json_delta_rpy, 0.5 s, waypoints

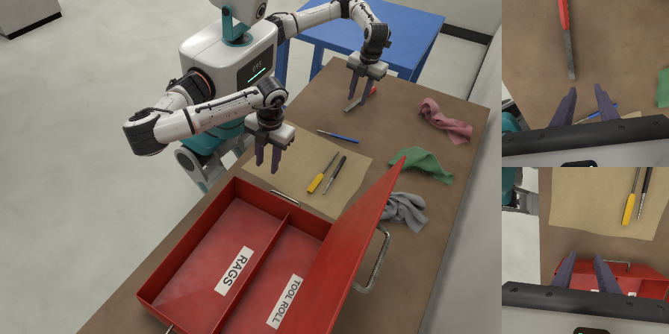R 363 -247 148, 0 0 -100, 100 2 0, 40. L 428 257 100, 0 0 -100, 99 -10 0, 40. Base. Camera 704 -803 904, -38 53 -76, 81 59 1

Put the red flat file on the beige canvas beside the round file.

{"right": {"position": {"x": 0.2, "y": -0.1, "z": 0.2}, "rotation": {"roll": -0.1, "pitch": 0.1, "yaw": 0.0}}, "left": {"position": {"x": -9.4, "y": 117.0, "z": 2.1}, "rotation": {"roll": 0.1, "pitch": -0.2, "yaw": -2.5}, "grip": 0.34}, "base": {"forward": -0.1, "left": 0.0, "turn_left": 0.0}}
